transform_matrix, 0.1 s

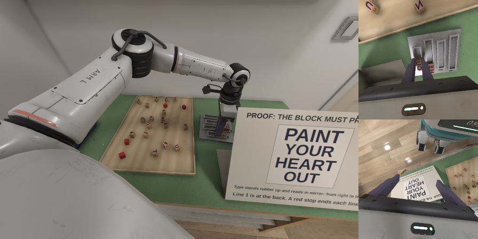R 343 -146 378, 0 0 -100, 0 100 0, 128. L 550 107 49, 0 0 -100, 92 40 0, 19. Base. Head 34 43. Camera 139 46 465, 61 41 -68, 56 -83 0
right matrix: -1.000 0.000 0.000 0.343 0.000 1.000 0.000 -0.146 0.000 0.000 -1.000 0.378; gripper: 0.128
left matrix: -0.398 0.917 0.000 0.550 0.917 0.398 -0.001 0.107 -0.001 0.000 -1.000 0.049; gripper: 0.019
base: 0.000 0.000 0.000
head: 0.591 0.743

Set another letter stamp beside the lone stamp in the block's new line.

right matrix: -1.000 0.000 0.000 0.343 0.000 1.000 0.000 -0.146 0.000 0.000 -1.000 0.377
left matrix: -0.398 0.918 0.002 0.552 0.918 0.398 -0.001 0.106 -0.002 0.001 -1.000 0.042; gripper: 0.000
head: 0.588 0.742
